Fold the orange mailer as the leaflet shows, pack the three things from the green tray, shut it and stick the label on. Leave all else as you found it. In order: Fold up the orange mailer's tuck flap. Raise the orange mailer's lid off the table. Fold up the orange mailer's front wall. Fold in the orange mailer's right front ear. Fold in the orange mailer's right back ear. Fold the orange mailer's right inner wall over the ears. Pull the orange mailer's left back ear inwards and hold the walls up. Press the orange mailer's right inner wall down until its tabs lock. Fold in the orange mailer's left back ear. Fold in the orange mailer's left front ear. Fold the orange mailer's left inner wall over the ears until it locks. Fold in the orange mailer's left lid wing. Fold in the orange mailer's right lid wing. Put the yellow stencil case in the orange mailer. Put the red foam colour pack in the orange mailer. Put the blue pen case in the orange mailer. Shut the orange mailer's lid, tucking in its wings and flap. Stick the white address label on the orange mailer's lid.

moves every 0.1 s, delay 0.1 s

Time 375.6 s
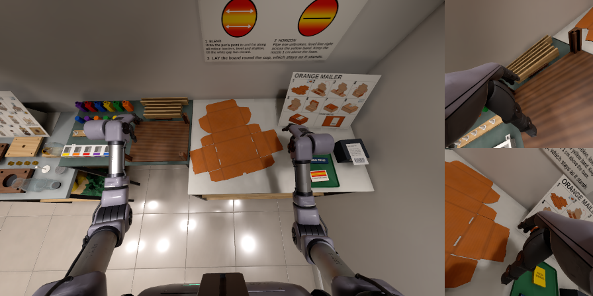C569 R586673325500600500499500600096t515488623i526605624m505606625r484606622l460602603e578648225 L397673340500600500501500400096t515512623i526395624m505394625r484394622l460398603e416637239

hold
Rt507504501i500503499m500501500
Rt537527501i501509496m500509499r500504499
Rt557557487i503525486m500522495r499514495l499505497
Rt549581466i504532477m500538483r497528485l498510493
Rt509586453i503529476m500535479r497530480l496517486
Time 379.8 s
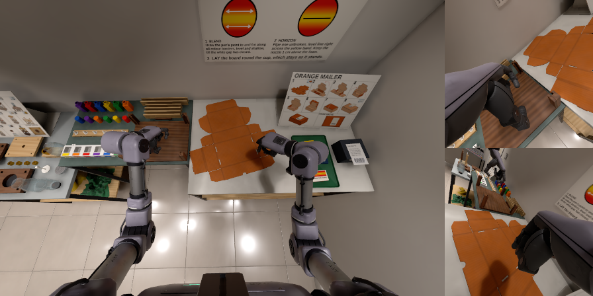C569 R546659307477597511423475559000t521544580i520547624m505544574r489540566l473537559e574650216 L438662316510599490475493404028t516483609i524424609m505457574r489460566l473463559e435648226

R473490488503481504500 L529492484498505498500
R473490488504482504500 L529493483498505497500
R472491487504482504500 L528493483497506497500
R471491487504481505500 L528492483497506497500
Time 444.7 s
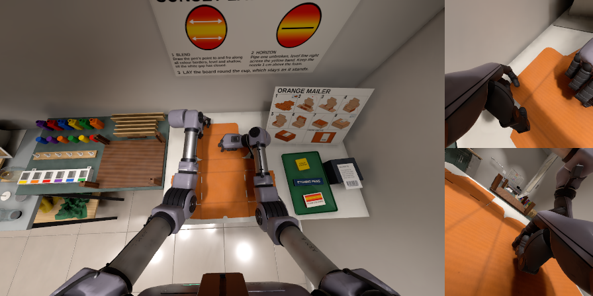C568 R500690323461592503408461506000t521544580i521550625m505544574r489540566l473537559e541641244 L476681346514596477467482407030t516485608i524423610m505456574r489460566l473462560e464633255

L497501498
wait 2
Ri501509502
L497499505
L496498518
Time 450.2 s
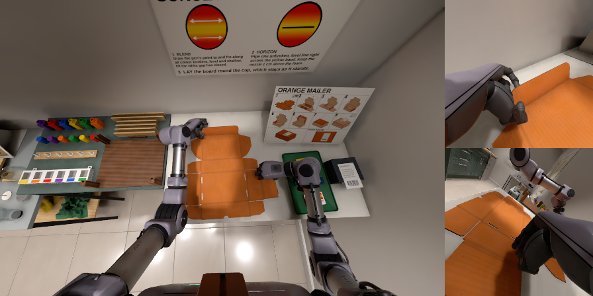C569 R547683281473596501404473502000t521544580i520547625m505543574r489540566l473537559e590643202 L476683346549587498483507402013t516472608i523433610m505456575r489460567l473463560e456642243

R514519484500500499500 Lt500503500i500502500l500500499
R505516494 Lt500500499i499507498m500500498r500500498l500500498
R500515500 Lt500501500i500501500m500500501r500500501l500500499
R500516501 Lt500497500i500500501m500500501r500500501
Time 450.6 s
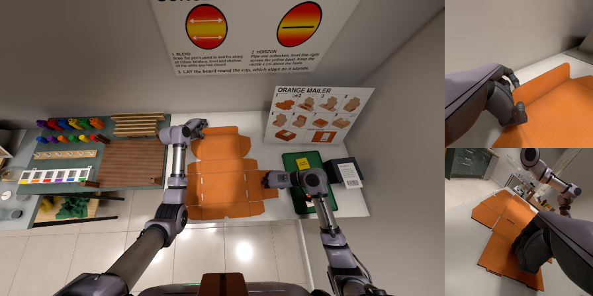C569 R552689275474596501404474502000t521544580i520547624m505543574r489540566l473537559e593642198 L476683346549587498483507402013t516473608i523434609m505456573r489460565l473463559e456642243

R501517501 Lt500497501i500499501r500500501l500500501
Lt500497500
R499517500i500502501 Lt500497500
Lt500497500
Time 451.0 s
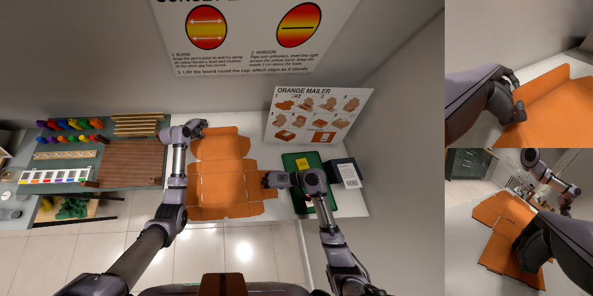C569 R552690275473596500404473501000t521544580i520547624m505543574r489540566l473537559e592642199 L476683346549587498483508402010t516470608i523434610m505456574r489460566l473463559e455642243

hold
Ri500501500 Lt500500499i500504498m500500499r500500499
L498499500t500496497i499508496m500500497r500500497l500500498
L498498501t501493496i499510495l500500497
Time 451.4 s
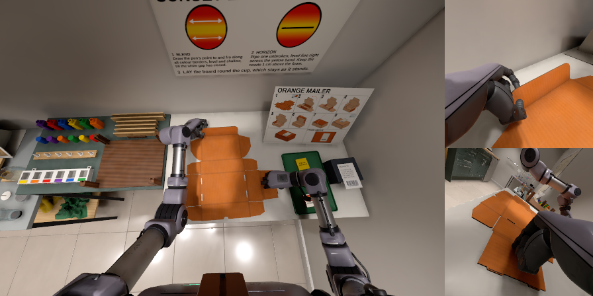C569 R552689275473596499404473501000t521544580i520547625m505543574r489540566l473537559e592642199 L476683346549587498483507402007t516468608i523435610m505456574r489460566l473463560e455642243

Ri500503501 Lm500500497r500500497
Ri500504502 Lt501495499i500506499m500500497r500500497l500500498
Lt500497500i500503500m500500497r500500497l500500498
Ri500501500 Li500504499m500500497r500500497l500500498
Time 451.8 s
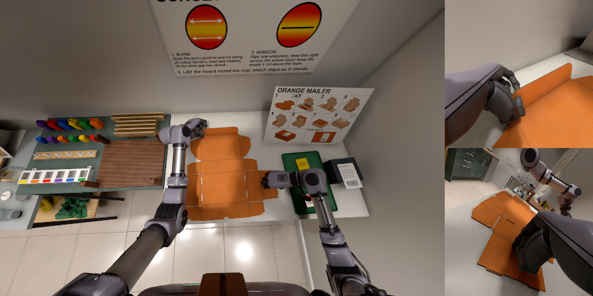C569 R552689275473596499404473501000t521544580i520547624m505543574r489540566l473537559e592642199 L476683346549587498484507402000t516463606i522442606m505456570r489460562l473463556e455641243

Li500503499m500500497r500499497l500500498
Lt500495498i499505498m500500497l500499498
Ri500501500 L499500497t500494498i499507498m500500497r500499498l500499498
L499500495t500493497m500500497r500499498l500499498
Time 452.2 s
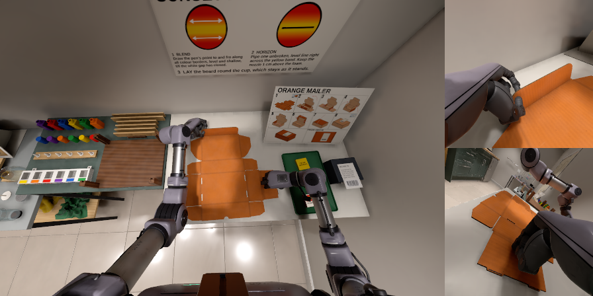C569 R552689275473596499404473501000t521544580i520546624m505543574r489540566l473537559e592642199 L476683346549587498484507402000t516463607i522443607m505456566r488459558l473462554e455641243

L499500496t501492497i500508497m500499498
Lt501491496r500499499l500499499
Li499508496m500499499r500499499l500499499
Lt501490495l500499499
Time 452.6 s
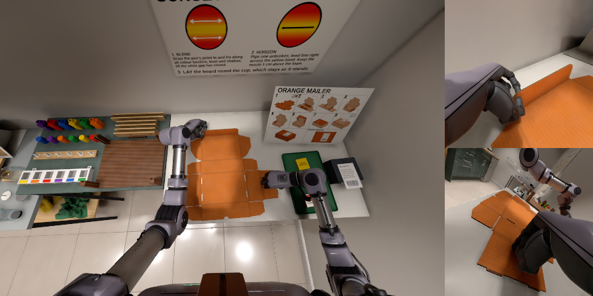C569 R552689275473596499404473501000t521544580i520545624m505543574r489540566l473537559e592642199 L476683345549587498484507402000t516462608i522444608m505455563r488457556l472461551e456642242

L499497499502500499500
L499485494507500495500
L499472489513500491500
L500469486515500490500
L500469484516500490500
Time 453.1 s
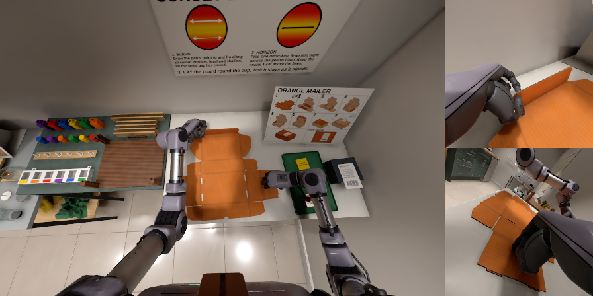C569 R552689275473596499404473501000t521544580i520545624m505543574r489540566l473537559e592642199 L476676343555583507485518403000t516462608i522444609m505455562r488457556l472460551e455645236

L500469481516499489500
Ri500502501 L500469478516498490500t501492496i499510494
L500470474517497492500
Ri500503501 L500470469518496493500
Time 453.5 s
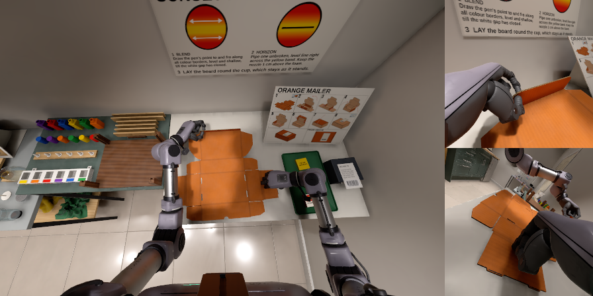C569 R552689275473596499404473501000t521544580i520546624m505543574r489540566l473537559e592642199 L477662336565571527492542410000t516460607i522444609m505455562r488457556l472460551e453649222

Ri500504501 L501472465517496494500
Ri500504501 L501474462517496494500
L502477457516495494500
L502481453515494493500
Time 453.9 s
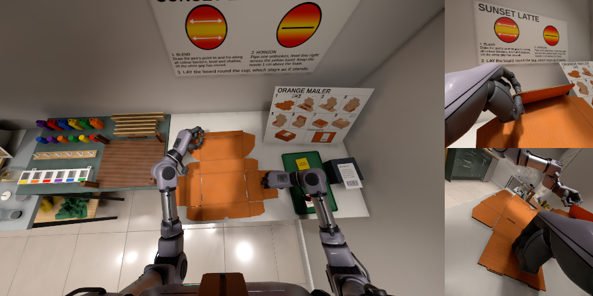C568 R552689275473596499404473501000t521544580i520547624m505543574r489540566l473537559e592642199 L478649322568555548502564424000t516460607i522446609m505455562r488457556l472460551e457650202

L503485449514495492500
Ri500505501 L502492457511496493500
Ri500506502 L500500492502500499500
L497508530492505504500
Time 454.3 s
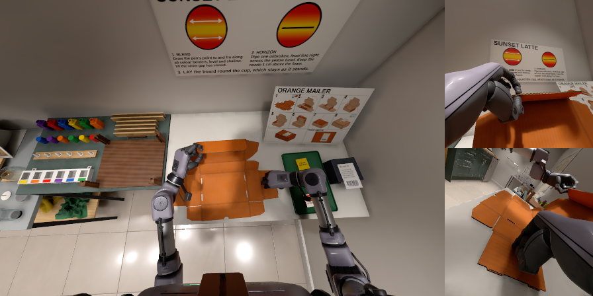C569 R552689275473596500404473501000t521544580i520546624m505543574r489540566l473537559e592642199 L480642302567537564516578439000t515460607i522445609m505455562r488457556l472460551e459645179

Ri501507502 L496513548488507506500
Ri501507502 L495518545486506507500
L495521539485505506500
Ri501508502 L496524537484505506500
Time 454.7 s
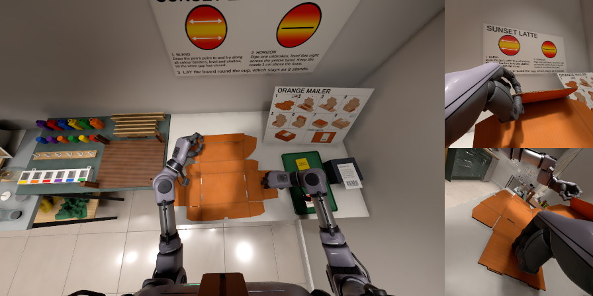C568 R552689275473596499404473501000t521544580i520547624m505543574r489540566l473537559e592642198 L479647318569550552505569428000t515460606i522446608m505455562r488457556l472460551e457649197

Ri501509502 L496526533483505506500
L496528530483504507500
Ri501510503 L496529528484504507500
L496526524486503507500
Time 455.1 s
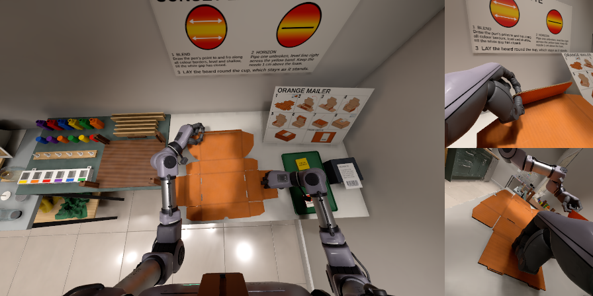C568 R552689275473596499404473501000t521544580i520547625m505543574r489540566l473537559e592642199 L478660334567567531494547412000t516461607i522446609m505455562r488457556l472460551e452649220

Ri501510503 L496515513491502505500
Ri501509502 L497504503
hold
L498500500
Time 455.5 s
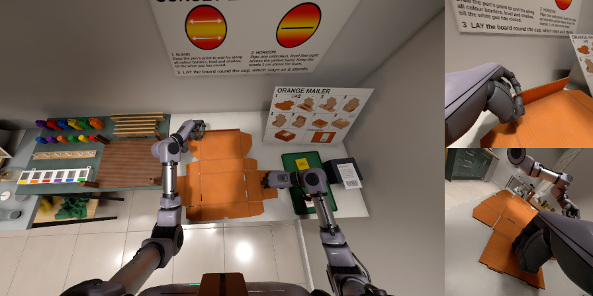C568 R552689275473596499404473501000t521544580i521550625m505543574r489540566l473537559e592642199 L477666338565573521489537408000t516462608i522446609m505455562r488457556l472460551e452648226

Ri501506502 Lt501493498i500507496
Lt500498499i500502499
Lt500501500i500499500
Ri500505502
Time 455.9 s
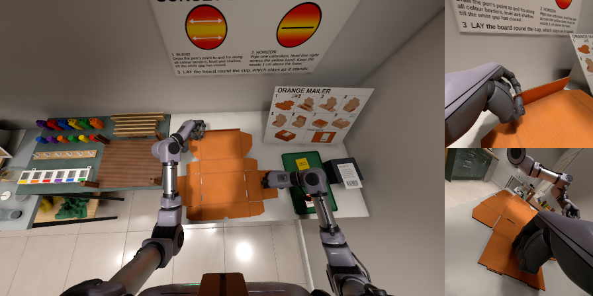C569 R552689275473596499404473501000t521544580i521549624m505543574r489540566l473537559e592642199 L477666338565573522489537408000t516462608i522445609m505455562r488457556l472460551e452648226

Lt500501500i500499500
Lt500502500i500499500
Ri500505502 Lt500504500i500496500
Ri500504502 Lt500507500i501491500m500501504r500501503l500501503
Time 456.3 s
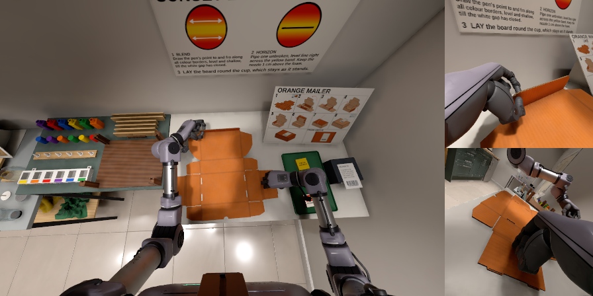C568 R552689275473596499404473501000t521544580i521549625m505543574r489540566l473537559e592642199 L477666338565573522489537408000t516464608i522444609m505455562r488457556l472460551e452648226

Lt499510502i501487500m500501506r500502506l501502505
Lt499511500i501488500m500500506r500503507l501502505
Lt500511501i501490501m500500506r500501506l500501505
Ri500504501 Lt500511501i501492501m500500505r500500504
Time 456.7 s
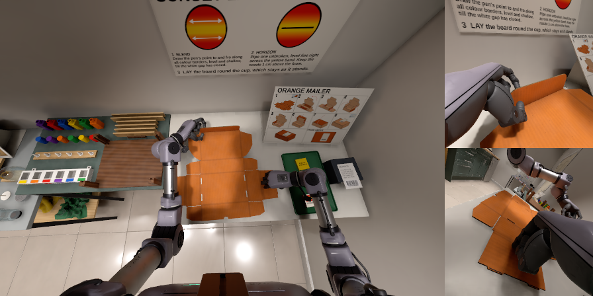C568 R552689275473596499404473501000t521544580i521548625m505543574r489540566l473537559e592642199 L477666338565573522489537408015t515474609i523431609m505456568r489460561l473462555e452648226

Lt500508500m500501504
Ri500503501 Lr500500502l500500501
Ri500506502 Ll500500501
Ri500505502 Lm500500501
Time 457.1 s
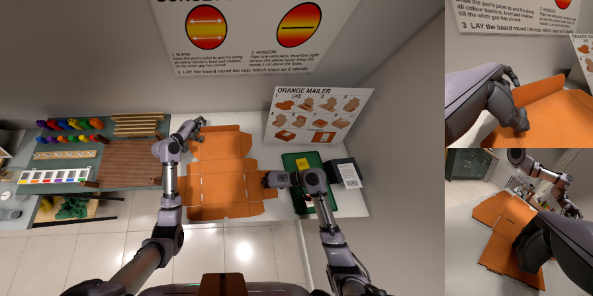C569 R552689275473596499404473501000t521544580i520548625m505543574r489540566l473537559e592642199 L477666338565573522489537408030t515485609i524423610m505457573r489460566l473463559e452648226

Ri500503501
hold
Ri500502501 L496500499499500501500
L489498498495500507500
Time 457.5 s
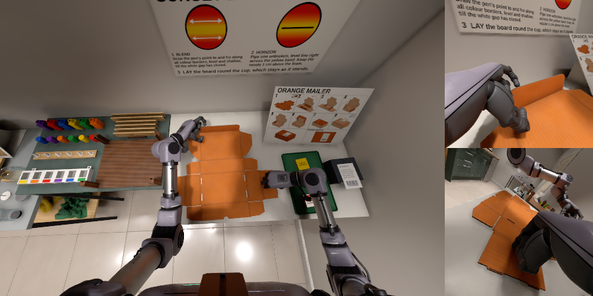C568 R552689275473596499404473501000t521544580i520548625m505543574r489540566l473537559e592642199 L477666338565573522489537408030t515485608i524423610m505457574r489460566l473462559e452648226

L481496496491500512500
L477496496489500514500
L476498496488501515500
L477500498488502515500
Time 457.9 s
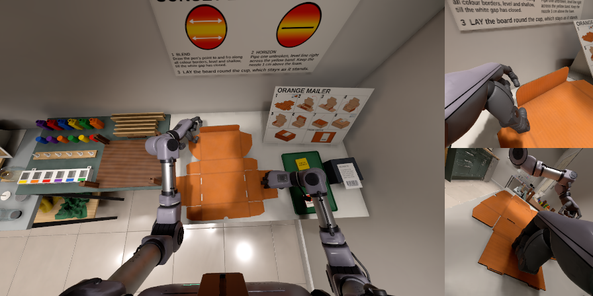C568 R552689275473596499404473501000t521544580i520547625m505543574r489540566l473537559e592642199 L469665337551585511484522404030t515485608i524423610m505457574r489460566l473462559e451647231

L477504500489503516500
L477509502489505516500
L478513503489506515500
L481518503489506514500
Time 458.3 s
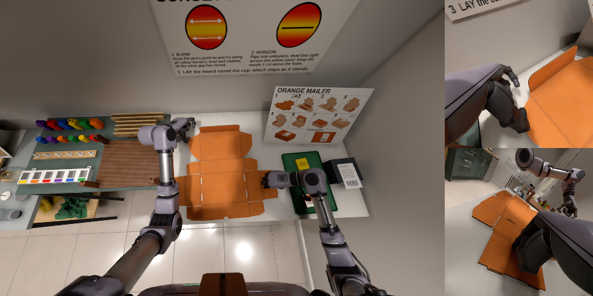C569 R552689275473596500404473501000t521544580i520547625m505543574r489540566l473537559e592642199 L460667336533594496477504403030t515485608i524423610m505457574r489460566l473462559e450644238

L485524502490506514500
L491534500489505515500
L498539494490503514500
L504533479493502510500
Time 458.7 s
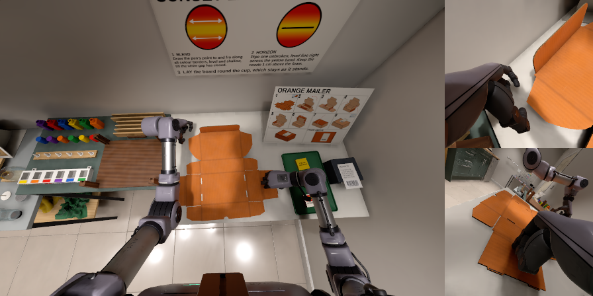C568 R552689275473596499404473501000t521544580i520547624m505543574r489540566l473537559e592642199 L454678336513597478470483406030t515485608i524423610m505457574r489460566l473462559e451640246

L505518466497501506500
L501488470503503500500
L498464480507506494500
L497455481509508491500
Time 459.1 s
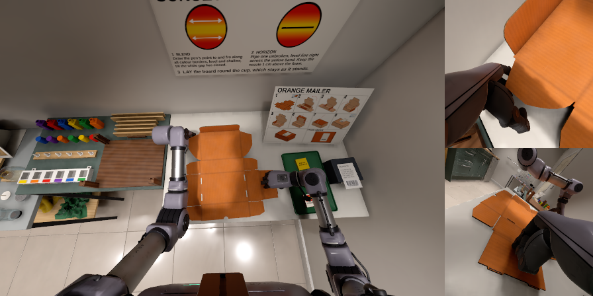C569 R552689275473596500404473501000t521544580i520548625m505543574r489540566l473537559e592642199 L455682325504597476468478408030t515485608i524423610m505457574r489460566l473462559e456644236

L497458476510509490500
L498465472510510490500
L498469470510511490500
L498475469509512490500
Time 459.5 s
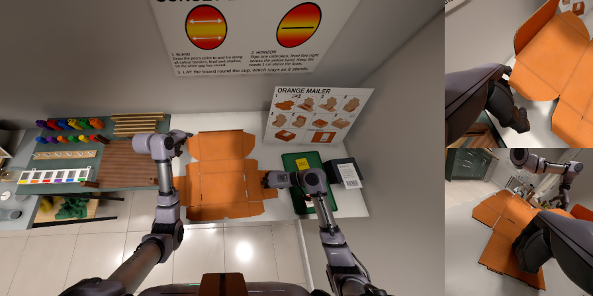C568 R552689275473596499404473501000t521544580i520548625m505543574r489540566l473537559e592642199 L455665315515598490454498411030t515485608i524423610m505457574r489460566l473462559e448649225

Ri500503501 L498479467509512491500
L499483467508514492500
L499487467507515493500i500500499
L499490467507516493500
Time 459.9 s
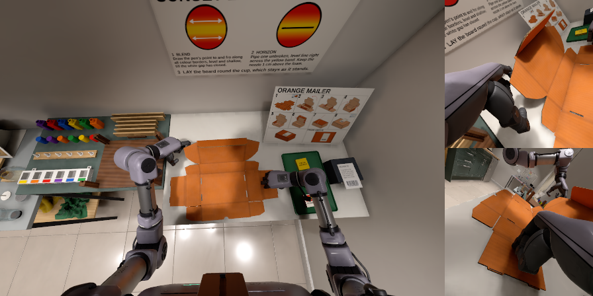C568 R552689275473596499404473501000t521544580i520547625m505543574r489540566l473537559e592642199 L456657301525597499438515423031t515485608i524422610m505457574r489460566l473462559e431650211

Ri500504501 L500494466508516493500i500501499
L500497467507517494500
L500500469506517496500i500502500
L501502472506517498500
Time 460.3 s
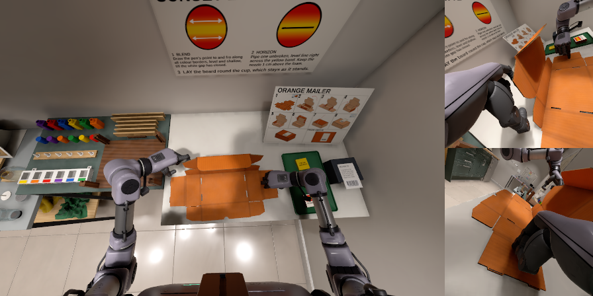C569 R552689275473596499404473501000t521544580i520547624m505543574r489540566l473537559e592642199 L456655288532595502423527442031t515485608i524421609m505457574r489460566l473462559e410644198

L501504473506517500500i500502500
L500505475505517501500
L500508474505517502500
Ri501506501 L501514471505516503500
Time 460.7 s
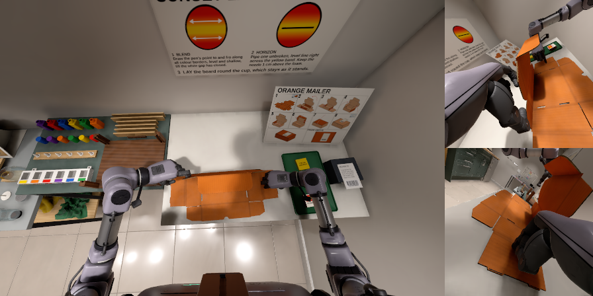C568 R552689275473596499404473501000t521544580i520547624m505543574r489540566l473537559e592642199 L457657277531595503411530465030t515485608i524423610m505457574r489460566l473462559e402639192

L502520467504515504500
Ri501507502 L502526464503513504500
Ri501508502 L501528466502510504500
L500518478500506503500
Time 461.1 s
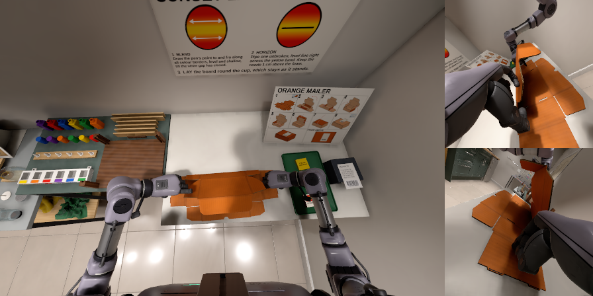C568 R552689275473596499404473501000t521544580i520547624m505543574r489540566l473537559e592642199 L458664264527596503405528484030t515485608i524423609m505457574r489460566l473462559e405639184

Ri501509502 L498502497499501501500i500499500
L496484518499495499500
Ri501509502 L495473531498491497500
L495474535496487496500
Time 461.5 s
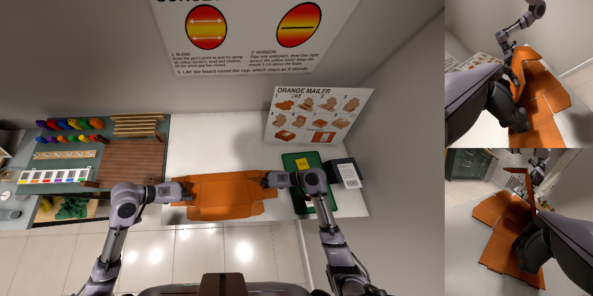C569 R552689275473596500404473501000t521544580i520548625m505543574r489540566l473537559e592642199 L458666262526596502405526486030t515485608i524423609m505457574r489460566l473462559e406639183

Ri501510502 L495481534495483496500
L496486531495482497500
Ri501511502 L496489530494482497500i500499501
L496493530494482498500
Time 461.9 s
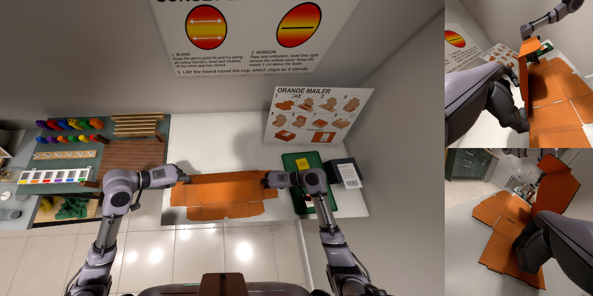C568 R552689275473596500404473501000t521544580i520548625m505543574r489540566l473537559e592642199 L457656279531595502413530460030t515485608i524423609m505457574r489460566l473462559e404641195

L497496529494482500500
Ri501511502 L497499529493482502500
Ri501512503 L497502530493482503500
L497505532493483505500i500501500
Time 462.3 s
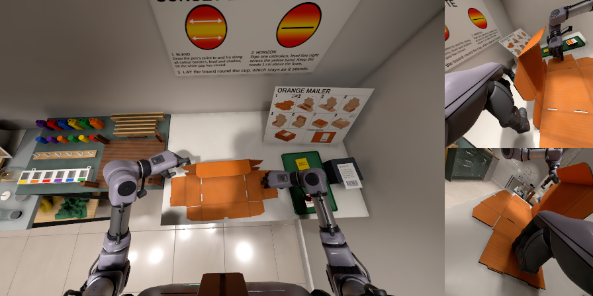C568 R553689275473596500404473501000t521544580i521549625m505543574r489540566l473537559e592642199 L456655290532595501425526438031t515485608i524422610m505457574r489460566l473462559e414646202

L495506531494486505500
L487504526499496503500
Ri501511502 L477502520505506501500
Ri501510502 L470501516509512500500
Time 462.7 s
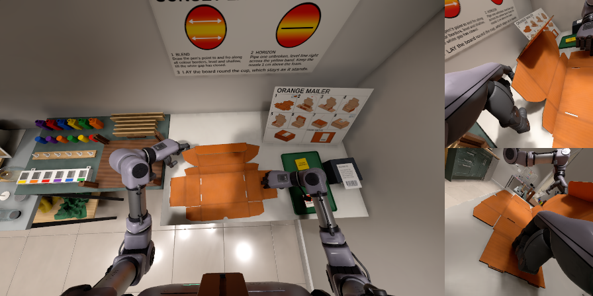C568 R553689275473596499404473501000t521544580i521551626m505543574r489540566l473537559e592642199 L455657303528596499436518425030t515485608i524423610m505457574r489460566l473462559e426649214

L472501513510513499500
L482500507507508499500
hold
L498501499
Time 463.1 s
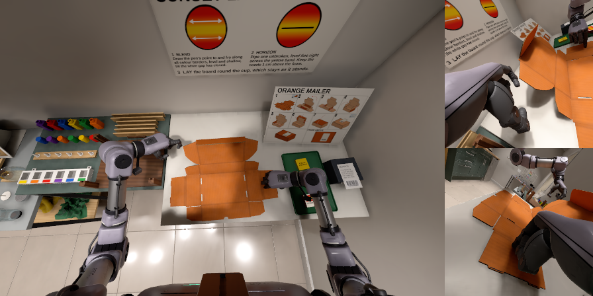C568 R553689275473596499404473501000t521544580i521549625m505543574r489540566l473537559e593642199 L445657309529596506426526438030t515485608i524423610m505457574r489460566l473462559e408643216

hold
hold
hold
Ri501512502 L497500499
L496500499
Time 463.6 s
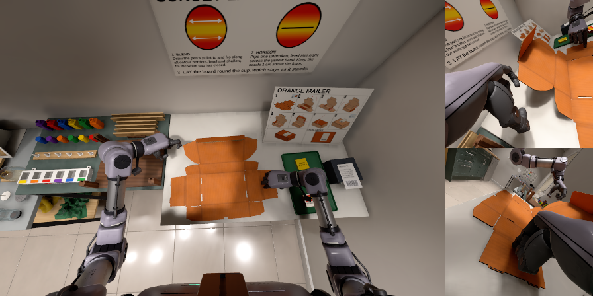C568 R553689275473596499404473501000t521544580i521550625m505543574r489540566l473537559e592642199 L445657309529595506426527438030t515485608i524423610m505457574r489460566l473462559e408643216

hold
hold
hold
R497515499 L497498499
R497511499e489499498 L498494499e500494500
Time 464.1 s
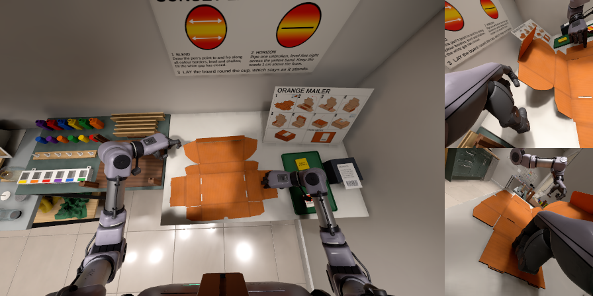C568 R553689275473596499404473501000t521544580i521550625m505543574r489540566l473537559e592642199 L445657309529595506426527438030t515485608i524423610m505457574r489460566l473462559e408642216

R496505499e489493498 L498489500e501488500
R496496499e490487499 L498484500e500482500
R496486499i501512502e494482499 L498479499e499479501
R499476500i500499500e500478499 L500475500e498477501
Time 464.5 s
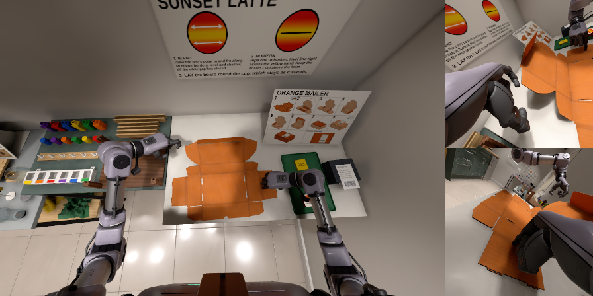C569 R554693274474596500404474501000t521544580i521557627m505543574r489540566l473537559e593643197 L445656306529596507426527438030t515485608i524423610m505457574r489460566l473462559e410642213

R501475501i499493498e502478499 L501476501e499478501
R501479501i499492498e501479500 L501479500e500479501
R500481500i499494498e500480500 L500481500e500480500
R500480500e500480500 L500480500e500479500
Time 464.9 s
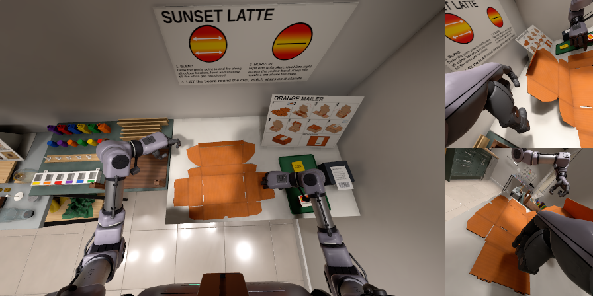C568 R552688277474597500403474502000t521544580i520548625m505543574r489540566l473537559e591638200 L445651310529595506426527438030t515485608i524423610m505457574r489460566l473462559e407638218

R500481500e499480500 L500482500e500480500
R500481500e499480500 L500481500e500480500
R500480500e500480500 L500480500e500479500
R500480500e499479500 L500480500e500479500
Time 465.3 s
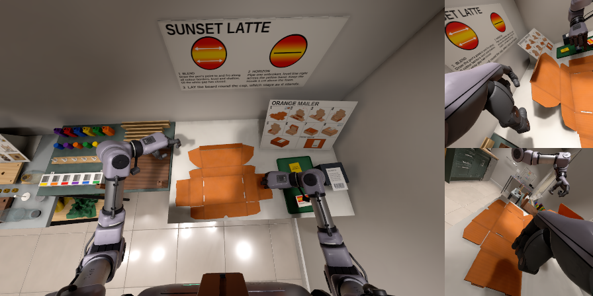C569 R555690275474597500403474501000t521544580i520546624m505543574r489540566l473537559e594641198 L447653309529595506426527438030t515485608i524423610m505457574r489460566l473462559e410640216

R500481500e499480500 L500481500e500480500
R500480500e500480500 L500481500e500480500
R500480500e500480500 L500480500e500480500
R500481500e499480500 L500481500e500480500
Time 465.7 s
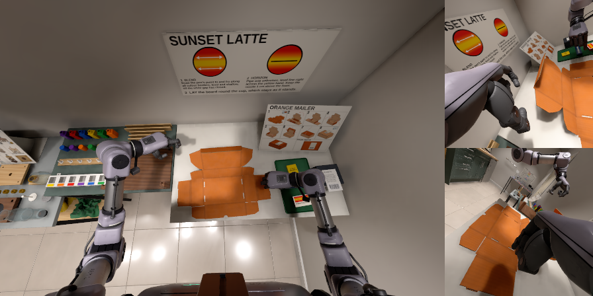C569 R554691273474597501403474502000t521544580i520546624m505543574r489540566l473537559e592643196 L446655307529595506426527439030t515485608i524423610m505457574r489460566l473462559e408643214

R500481500e499480500 L500481500e500480500
R500480500e500480500 L500480500e500479500
R500481500e499480500 L500480500e500479500
R500481500e499480500 L500481500e500479500
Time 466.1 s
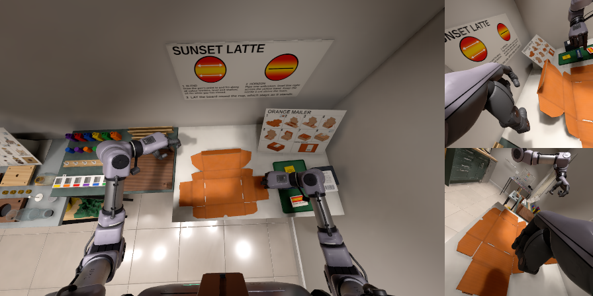C569 R549690277474597500403474501000t521544580i520546624m505543574r489540566l473537559e589640200 L441653310529595506426527438030t515485608i524423610m505457574r489460566l473462559e404640217

R500484500e498481500 L500485500e502481499
R500488500e497484501 L500489500e502484499
R500494500e497491500 L500494500e501490499
hold
